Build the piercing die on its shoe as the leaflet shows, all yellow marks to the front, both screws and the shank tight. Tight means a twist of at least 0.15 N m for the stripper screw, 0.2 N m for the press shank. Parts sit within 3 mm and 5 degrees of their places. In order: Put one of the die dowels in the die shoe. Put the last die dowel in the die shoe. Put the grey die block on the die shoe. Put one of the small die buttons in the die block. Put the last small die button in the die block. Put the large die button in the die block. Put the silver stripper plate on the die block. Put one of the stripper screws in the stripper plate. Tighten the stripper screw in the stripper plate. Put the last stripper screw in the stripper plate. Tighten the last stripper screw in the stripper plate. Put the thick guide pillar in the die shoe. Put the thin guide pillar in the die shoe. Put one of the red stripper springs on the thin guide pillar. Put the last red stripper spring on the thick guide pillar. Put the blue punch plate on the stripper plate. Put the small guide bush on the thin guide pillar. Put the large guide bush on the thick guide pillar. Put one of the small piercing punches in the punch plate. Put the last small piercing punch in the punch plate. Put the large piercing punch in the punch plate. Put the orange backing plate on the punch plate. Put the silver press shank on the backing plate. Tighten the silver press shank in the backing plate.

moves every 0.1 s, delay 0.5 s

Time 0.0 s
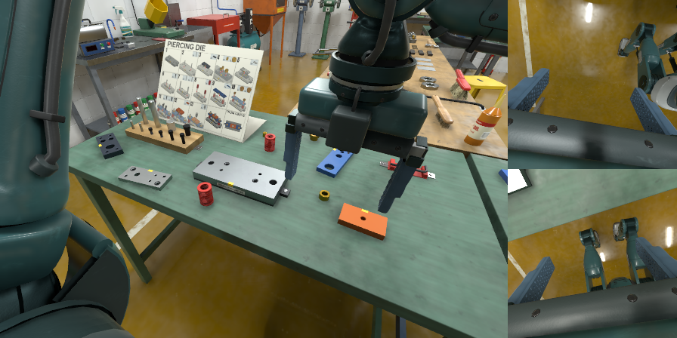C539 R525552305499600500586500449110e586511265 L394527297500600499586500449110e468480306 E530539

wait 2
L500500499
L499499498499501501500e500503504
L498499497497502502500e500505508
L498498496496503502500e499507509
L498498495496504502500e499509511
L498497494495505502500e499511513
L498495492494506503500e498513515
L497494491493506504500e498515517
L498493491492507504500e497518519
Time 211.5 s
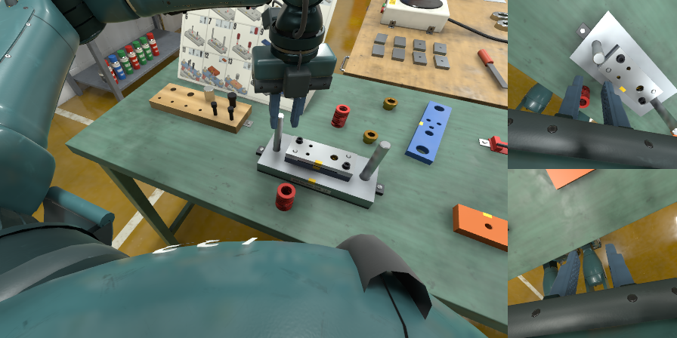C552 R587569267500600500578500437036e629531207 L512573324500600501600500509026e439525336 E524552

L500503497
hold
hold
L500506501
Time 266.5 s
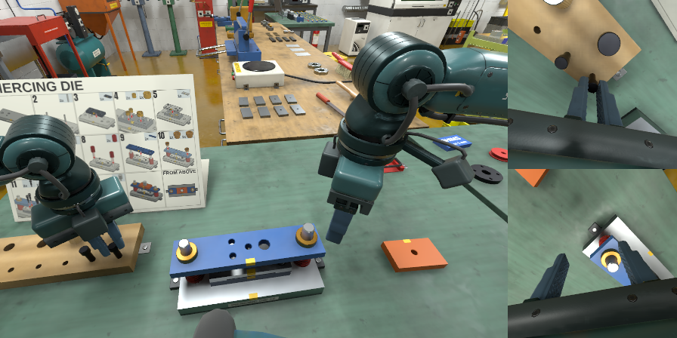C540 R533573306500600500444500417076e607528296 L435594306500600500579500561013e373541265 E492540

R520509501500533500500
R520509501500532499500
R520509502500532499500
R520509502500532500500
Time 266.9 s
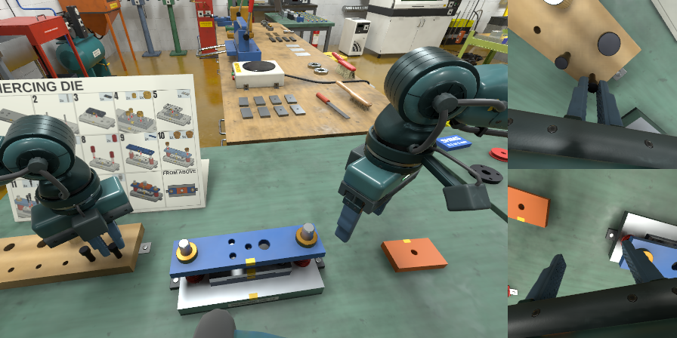C540 R543577306500600500411500454076e615531288 L435594306500600500579500561013e373541265 E492540

R520509502500532500500
R520509501500532500500
R520509502500532500500
R519510501500532500500
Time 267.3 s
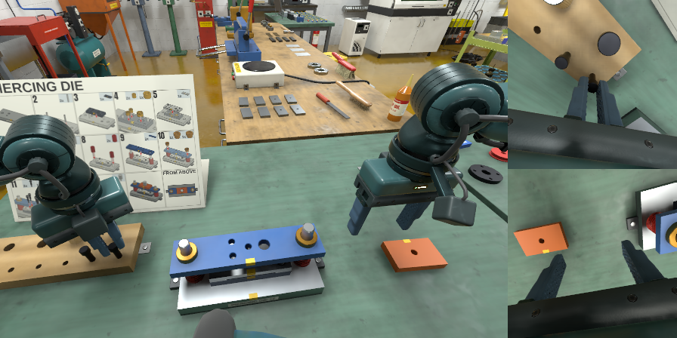C540 R552581307500600500400500502076e620534279 L435594306500600500579500561013e373541265 E492540

R519511502500532500500
R519511502500533500500
R519511502500533500500
R518512501500532500500
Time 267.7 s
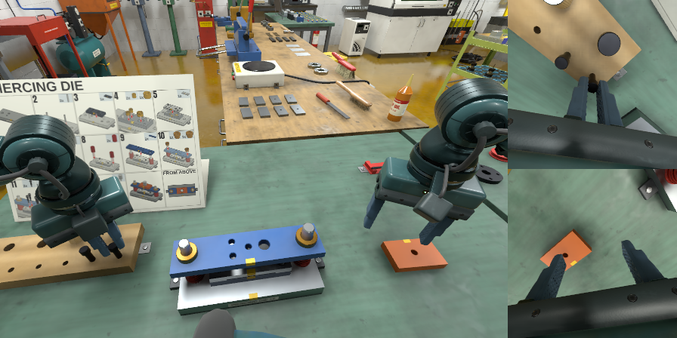C540 R561585307500600500413500550076e625538270 L435594306500600500579500561013e373541265 E492540

R517514501500531500500
R514514501500528500500
R510514501500521500500
R506511501500513500500
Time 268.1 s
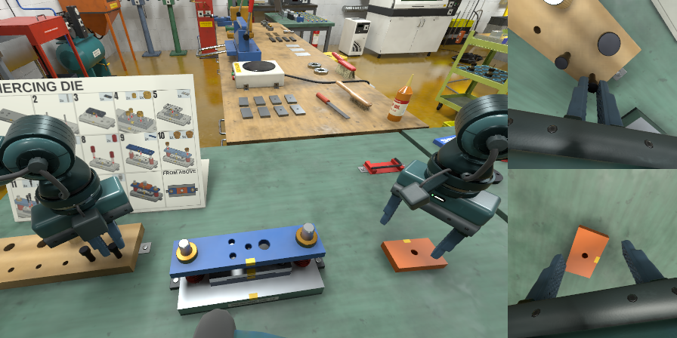C540 R569590308500600500448500586076e628540262 L435594306500600500579500561013e373541265 E492540

R502506500
hold
R500500500
hold
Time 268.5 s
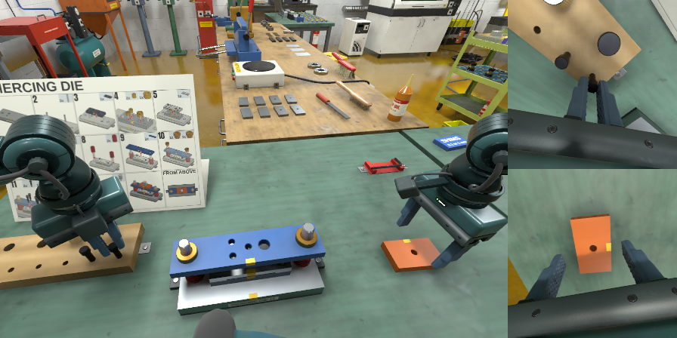C540 R575596308500600500487500599076e629541257 L435594306500600500579500561013e373541265 E492540

L500496500
L500487500
L502477500
L505467500
L512462499
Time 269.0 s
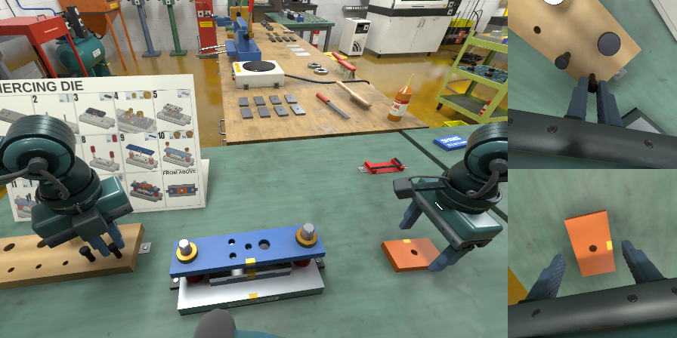C540 R576597308500600500492500600076e629541256 L435594306500600500579500561013e373541265 E492540

L526464498
L538470498
R500500500 L544478498e529480532
L547483498
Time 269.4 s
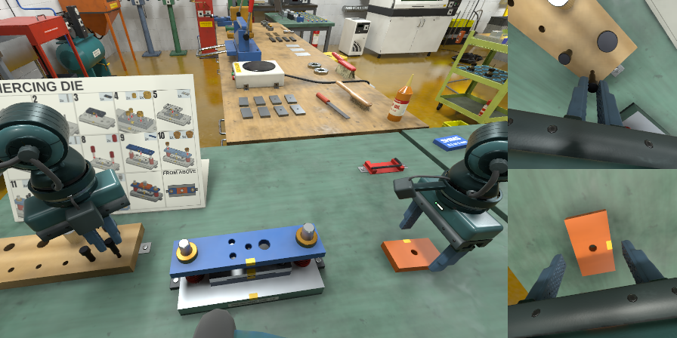C540 R576597309500600500492500600076e629541256 L436587306500600500579500561013e373538266 E492540

L548484497
L549484497501500500500
L549484497
L548488497
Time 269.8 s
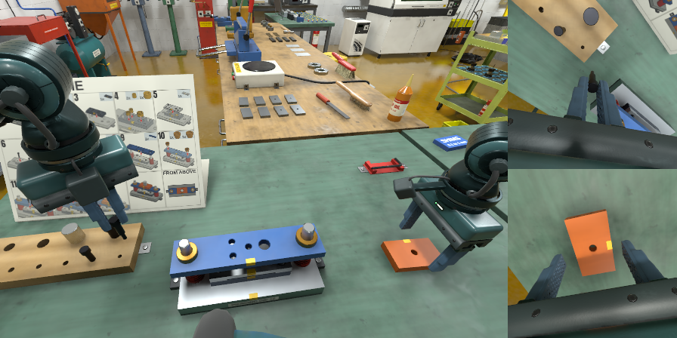C540 R576597308500600500492500600076e629541256 L448572306500600500580500561013e383530278 E492540

L546498498
L538509498e533497514
L522518499e517503508
L508519499
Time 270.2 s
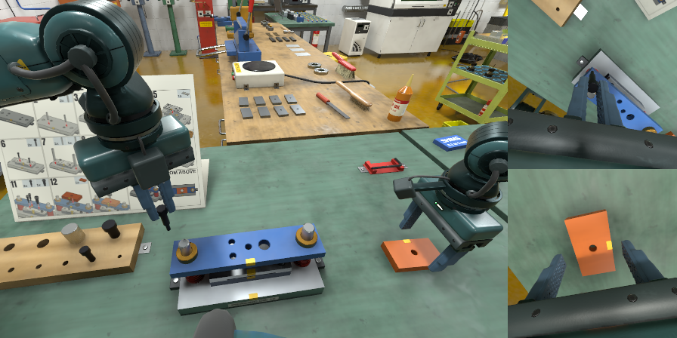C540 R576597308500600500492500600076e629541256 L470565304499600500580501561013e401523291 E492540

L501511500
hold
hold
hold
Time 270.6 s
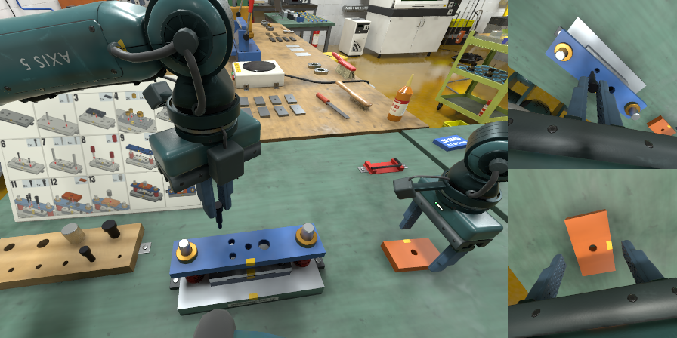C540 R576597308500600500492500600076e629541256 L488566303499600500580501561013e415521297 E492540

L500501500
L500503500
L501505500
L500505500
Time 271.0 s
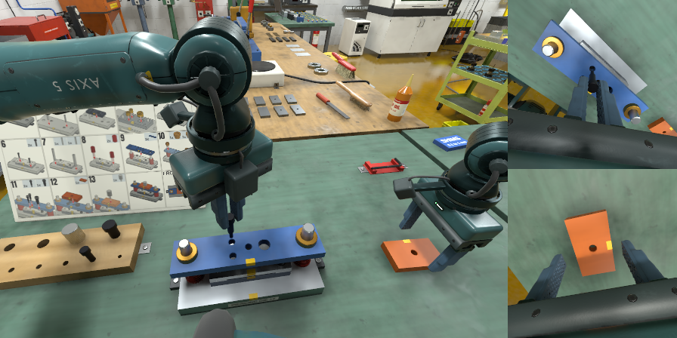C540 R576597308500600500492500600076e629541256 L489570303500600500580500561013e415522297 E492540

L500505500
L500505500
L500505499
L500505500
L500506500
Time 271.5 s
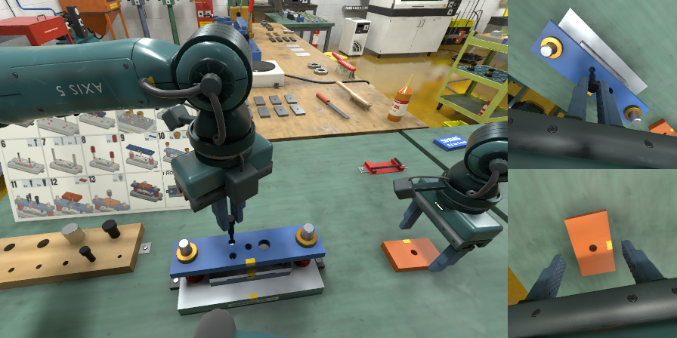C540 R576597308500600500492500600076e629541256 L489572303499600500580500561013e415523298 E492540

L500506500
L500505500
L500505500
L500505500
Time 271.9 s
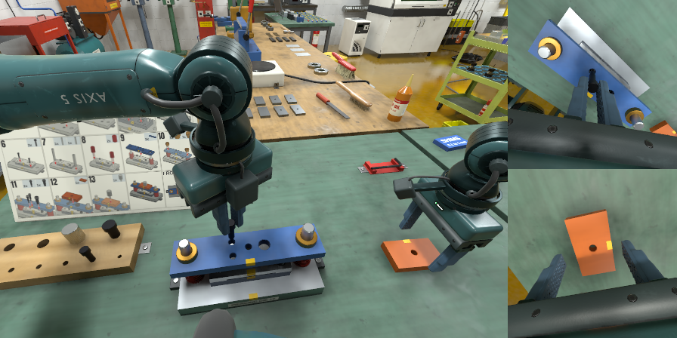C540 R576597308500600500492500600076e629541256 L489574303500600500580500561013e415525298 E492540

L501505500
L501505501
L501506501
L502508500500500499500
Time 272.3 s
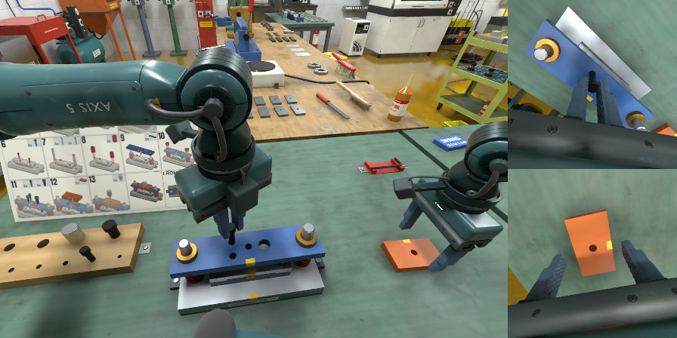C540 R576597308500600500492500600076e629541256 L489576303500600500580500561013e415526298 E492540

L501506500
L501505500
L501505500
L501505500
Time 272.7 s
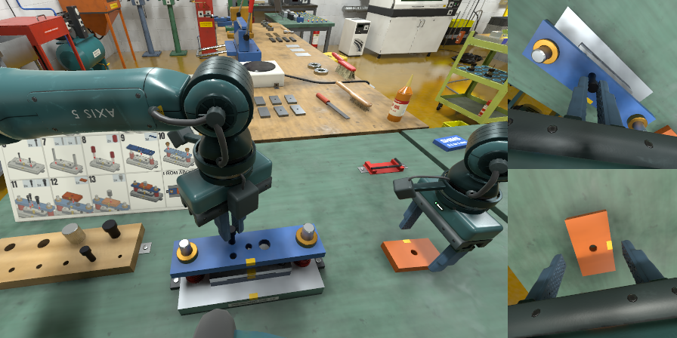C540 R576597309500600500492500600076e629541256 L489579303499600500580501561013e415527299 E492540

L501505500
L501505500
L501505500
L501504500
